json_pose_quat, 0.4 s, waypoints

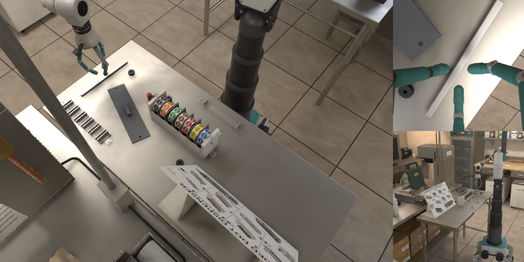R 328 -484 51, 2 7 -100, -22 -97 -8, 30, tips 0 -22 199, 19 11 199, -18 11 200. Base. Camera 842 220 998, -43 -23 -88, -49 87 1
{"arm": {"position": [0.328, -0.484, 0.051], "rotation": [0.037, -0.993, 0.111, -0.006], "gripper": 0.030, "thumb": [0.000, -0.022, 0.199], "index": [0.019, 0.011, 0.199], "middle": [-0.018, 0.011, 0.200]}, "base": [0.000, 0.000, 0.000]}

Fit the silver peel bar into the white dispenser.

{"arm": {"position": [0.329, -0.485, 0.010], "rotation": [0.037, -0.992, 0.118, -0.006]}}
